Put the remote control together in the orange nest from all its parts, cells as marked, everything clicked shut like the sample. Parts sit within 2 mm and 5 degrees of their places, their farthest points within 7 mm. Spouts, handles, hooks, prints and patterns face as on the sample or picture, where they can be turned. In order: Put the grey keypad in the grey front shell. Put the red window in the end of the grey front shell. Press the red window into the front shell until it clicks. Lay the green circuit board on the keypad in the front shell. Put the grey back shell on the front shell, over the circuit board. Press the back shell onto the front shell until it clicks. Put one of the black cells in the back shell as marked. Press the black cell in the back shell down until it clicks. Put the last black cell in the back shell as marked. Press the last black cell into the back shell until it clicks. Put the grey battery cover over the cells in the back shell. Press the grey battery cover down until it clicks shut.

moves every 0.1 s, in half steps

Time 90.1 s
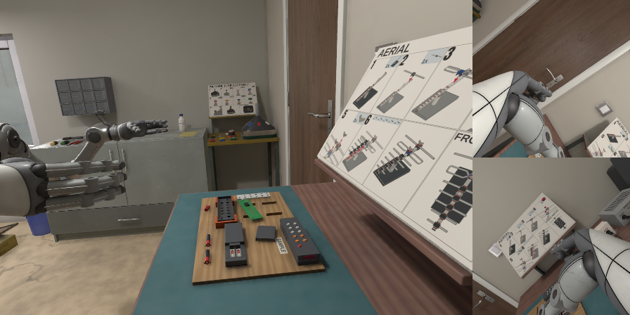C515 R441527350549514586587498450103t509490633i525612635m507613635r489613631e361592281 L416533513581497441441501419104t509510633i525388635m506387635r489387631e297593537

R498498500 L498498500
B503498500
B510492500
B521483500
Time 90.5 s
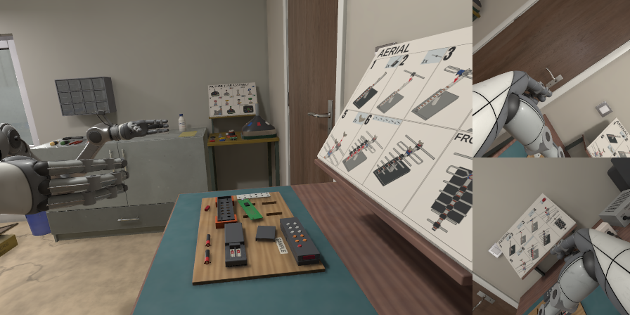C515 R443526349549514586587498450103t509490633i525612635m507613635r489613631e364592280 L418533512581497441441501419104t509510633i525388635m506387635r489387631e299593536

B531475501
B539469501
B543465500
B547463500
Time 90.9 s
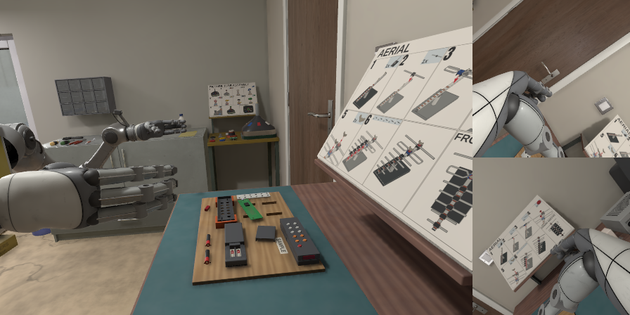C515 R465527339549514586587499450103t509490633i525612635m507613635r489613631e382592271 L440533502581497441441500419104t509510633i525388635m506387635r489387631e318593527

B548462501
B547463501
B543465501
B537470501
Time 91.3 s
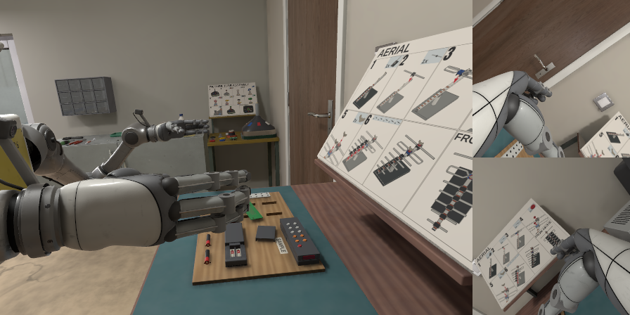C515 R488528328549514586587499451103t509490633i525612635m507613635r489613631e406592260 L462533491581497442442500419104t509510633i525388635m506387635r489387631e341593515

B529477500
B520484500
B510492500
hold
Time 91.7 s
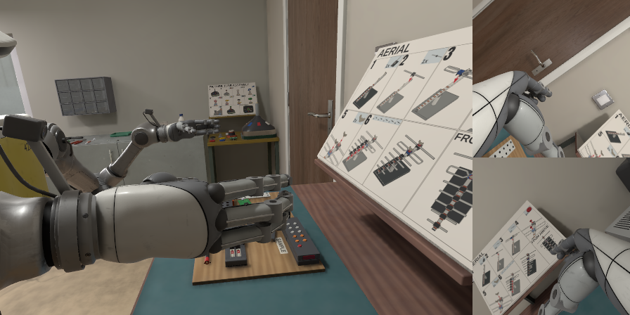C515 R496527324549514586587499451103t509490633i525612635m507613635r489613631e417592254 L471533487581497442442501419104t509510633i525388635m506387635r489387631e351593510

hold
hold
hold
hold
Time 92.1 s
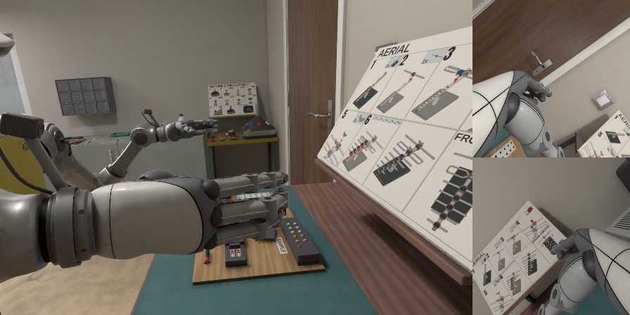C515 R495527325549514586587498451103t509490633i525612635m507613635r489613631e417592254 L470533487581497442442501419104t509510633i525388635m506387635r489387631e351593510

hold
hold
hold
hold
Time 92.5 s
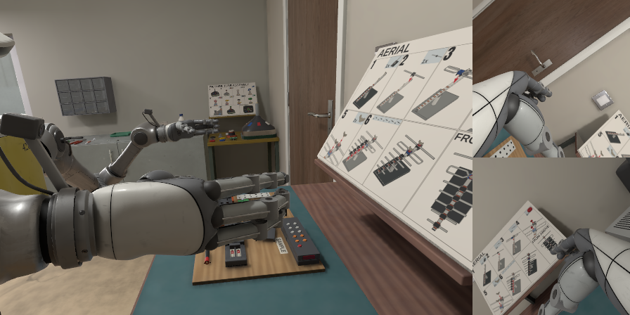C515 R495527324549514586587498451103t509490633i525612635m507613635r489613631e417592254 L470533487581497442442501419104t509510633i525388635m506387635r489387631e351593510

hold
R498496500
R498492500e502494500 L498500500e497498495
R498486500e500488502 Le493494493
R496480499e500482502 Le489488490
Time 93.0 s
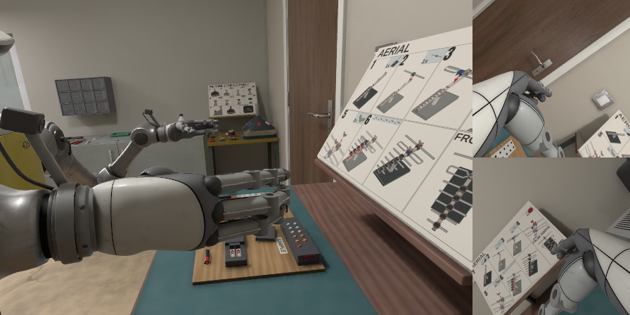C515 R496526325549514586587498451103t509490633i525612635m507613635r489613631e417590254 L470533487581497442442501419104t509510633i525388635m506387635r489387631e350592509

R496474499e500476500 Le485486490
R498470500e500472500 Le484482487
R498466500e500468502 Le482480485
R498462500e500464502 Le480476485
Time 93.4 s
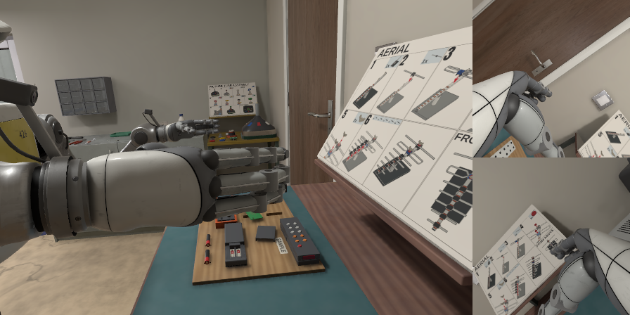C515 R496519325549514586587498451103t509490633i525612635m507613635r489613631e417584254 L470533487581497442442501419104t509510633i525388635m506387635r489387631e347588507

R498460500e500462500 Le478472484
R498458500e500460500 Le478470484
R496458497e500460500 Le478468486
R496458497e502460500 Le479466489
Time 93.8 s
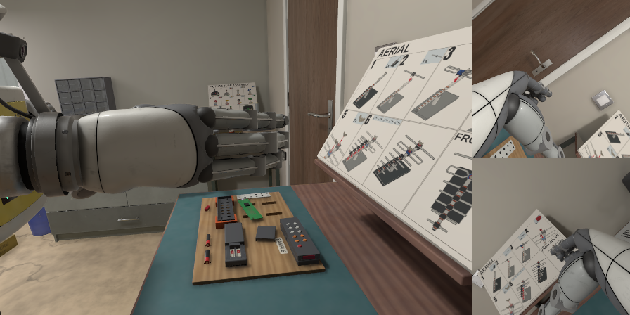C515 R495510324549514586587498451103t509490633i525612635m507613635r489613631e417575254 L470533487581497442442501419104t509510633i525388635m506387635r489387631e342582503

R498458500e502460500 Le481466489
R498460500e500460502 Le481464489
R498462500e498464502 Le483464491
R496466499e500468502 Le486466496
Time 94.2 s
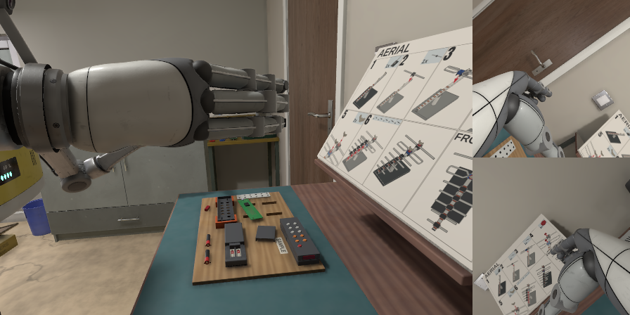C515 R496502324549514586587498451103t509490633i525612635m507613635r489613631e417566254 L470533487581497442441501419104t509510633i525388635m506387635r489387631e337574501

R498472500e502472502 Le488470498
R498476500e502478500 L498498500e492476499
R498480500e502482500 Le496482499
R496486499e502488500
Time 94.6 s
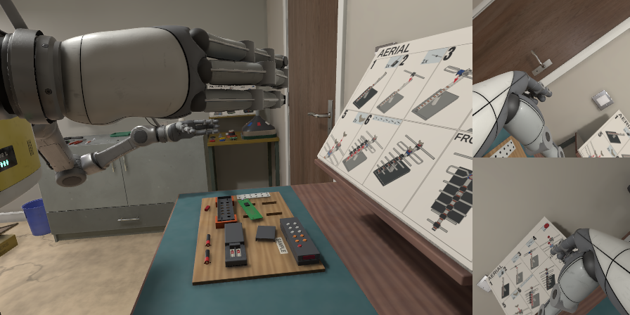C515 R496497324549514586587498451103t509490633i525612635m507613635r489613631e417561254 L470533487581497442441501419104t509510633i525388635m506387635r489387631e335568501

Re502494500
hold
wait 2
Li499500500m500504500
Li497500500m499525496r499517501
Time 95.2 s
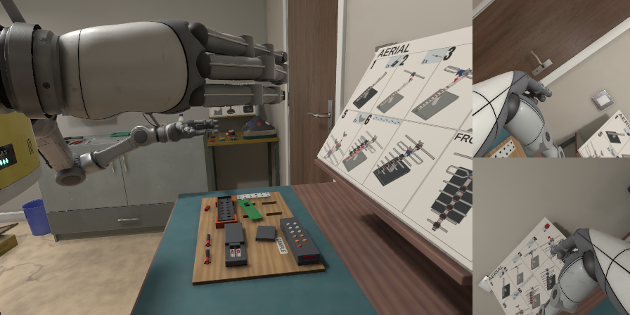C515 R495496324549514586587498451103t509490633i525612635m507613635r489613631e417561254 L470533487581497442442501419104t509510633i525387635m506388635r489387631e335568500

R498498500 Li494500500m499554477r499546491
Li493500500m500557458r500566460
Lm501535454r501550443
Lm501513471r502522452
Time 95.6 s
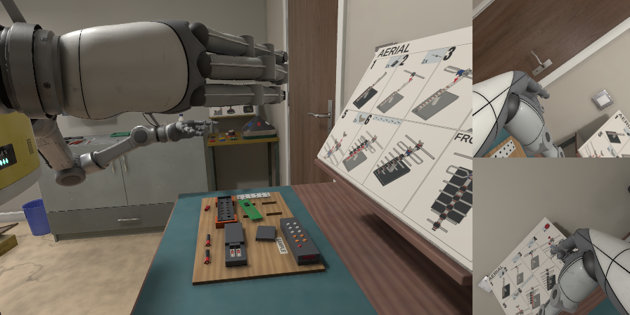C515 R496496324549514586587498451103t509490633i525612635m507613635r489613631e417561254 L470533487581497442442501419075t509510633i518388635m506450596r488454595e335568500

Lm501503489
Lm500502494r501500493
hold
L498498498498500500500
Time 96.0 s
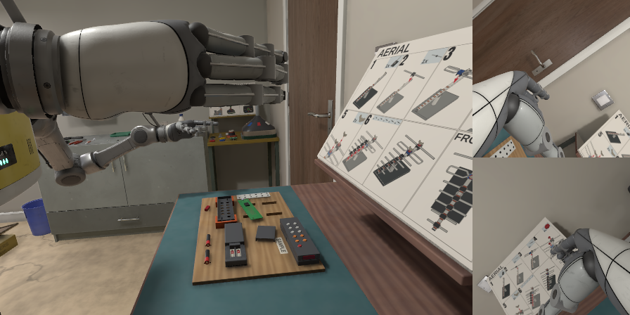C515 R496496324549514586587498451103t509490633i525612635m507613635r489613631e417561254 L470533487581497442442501419073t509510633i517389635m506453581r490457572e335568500

L505500495492502501500
L514502490481506505500e519496509
L523506483470510508500e528492516
L532510477460514510500e538494516
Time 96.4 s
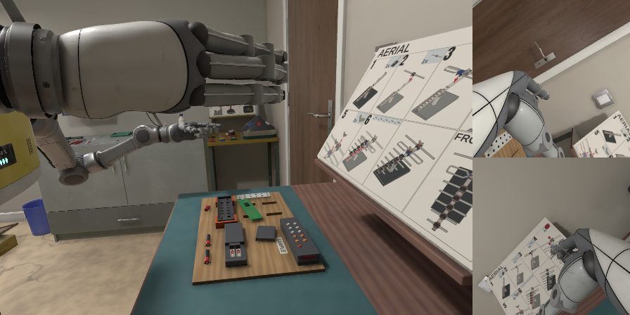C515 R495496324549514586587498451103t509490633i525612635m507613635r489613631e417561254 L473534485579491439438488422073t509510633i517389635m506453581r490457571e338568502

L541514470451516515500e548494516
L548516465442518521500e558490519
L555520460435520528500e565488522
L560526455428520533500e573484526
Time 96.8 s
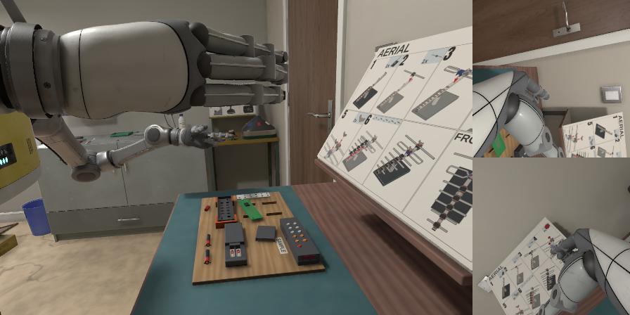C515 R496496324549514586587498451103t509490633i525612635m507613635r489613631e416561255 L484537477573475436434448446073t509510633i517389635m506453581r490457571e350566506

L562530453425518541500e579478526
L562536451421516551500e583470525
L560540451422512559500e587462526
L558544452423508567500e589456526
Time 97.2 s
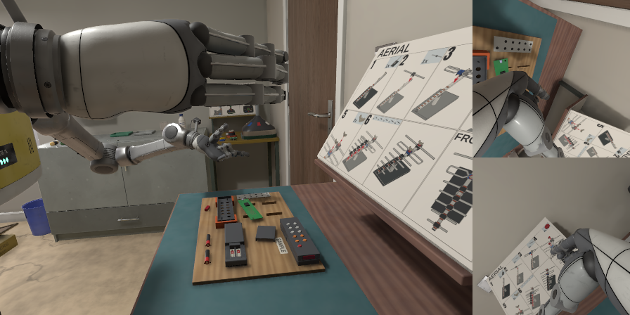C515 R496496324549514586587498451103t509490633i525612635m507613635r489613631e417561254 L499545467577465447457410497073t509510633i517389635m506453581r490457571e368561511

L553548456426502575500e591448524
L548550463429496582500e592440522
L540550474434488587500e588432520
L533548485439480590500e584426517
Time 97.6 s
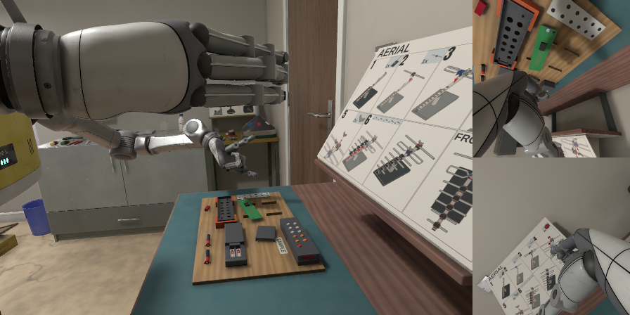C515 R496496324549514586587498451103t509490633i525612635m507613635r489613631e417561254 L511557460593491464511414549073t509510633i517389635m506453581r490457571e387549516

L522540499445474591500e579422514
L514530512451468592500e575420510
L509520522457460593500e568418506
L503510533464454588500e560420503
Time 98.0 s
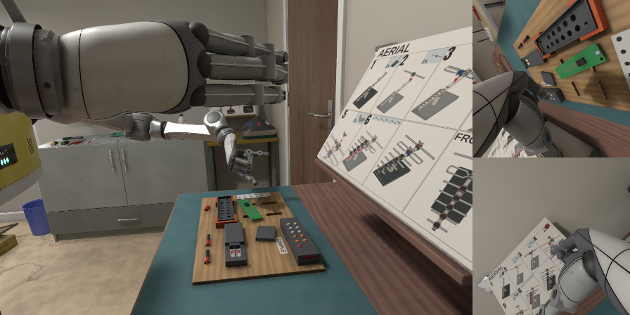C515 R496496324549514586587498451103t509490633i525612635m507613635r489613631e416561254 L515567462587544480539460583073t509510633i517389635m506453581r490457571e402531518

L500498540467450584500e553422500
L497484546472448579500e547422497
L494474550476446573500e541424496
L492470549482446566500e533432495
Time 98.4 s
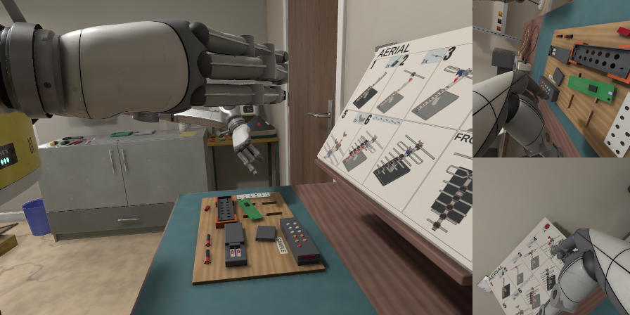C515 R496496324549514586587498451103t509490633i525612635m507613635r489613631e416561254 L513567473552585494514499599073t509510633i517389635m506453581r490457571e411514519

L491470547485448560500e530438492
L489470545487452555500e528444490
L488472541490454549500e520452491
L487476534494460542500e520460491
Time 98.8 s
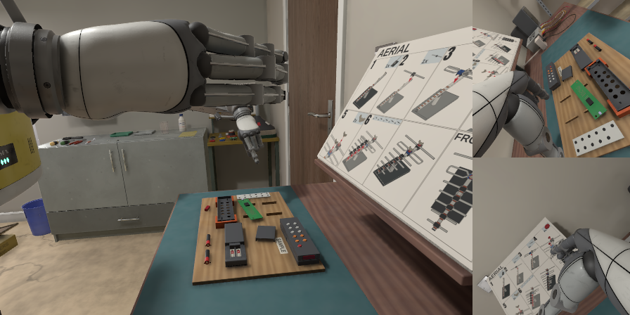C515 R496496324549514586587498451103t509490633i525612635m507613635r489613631e417561254 L509561483514599496475507597073t509510633i517389635m506453581r490457571e416501518

L489476531497466534500e518464491
Re504500501 L490478527498470528500
L491482521499476522500e511482494
L494486515500484514500e509484495
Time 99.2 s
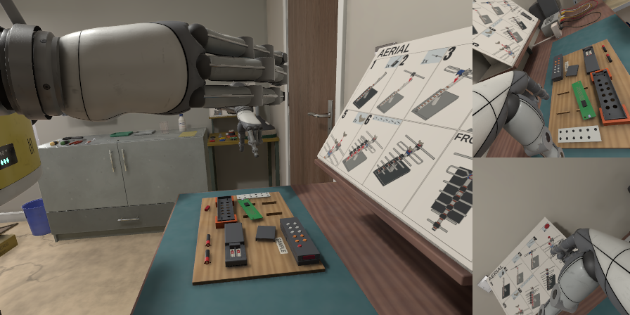C515 R495496324549514586587498451103t509490633i525612635m507613635r489613631e416561254 L507557489493600494453502588073t509510633i517389635m506453581r490457571e417495517

R498496500 L499488508501492508500
hold
L496498499500500500500
hold
